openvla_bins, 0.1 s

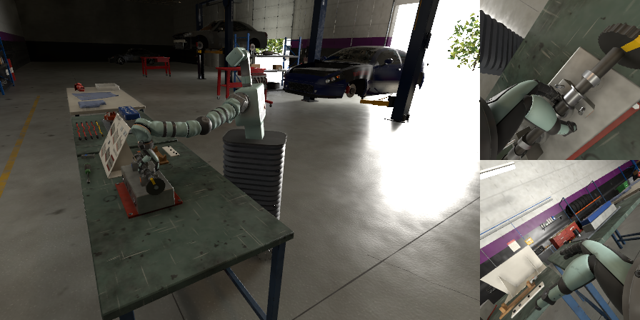R -257 -323 2109, -40 39 -83, -91 -26 32, 81, tips 13 -10 103, 18 89 104, 3 90 105. L -427 53 1191, -49 86 12, -69 -30 -65, 43, tips 13 -12 105, 18 -67 106, 6 -68 105. Base. Camera 666, 2 -92 -38

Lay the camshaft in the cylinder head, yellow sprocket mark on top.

128 128 128 128 128 128 255 128 128 128 128 128 128 128 128 128 128 128 128 128 128 128 169 128 128 128 128 128 128 127 128 128 128 128 128
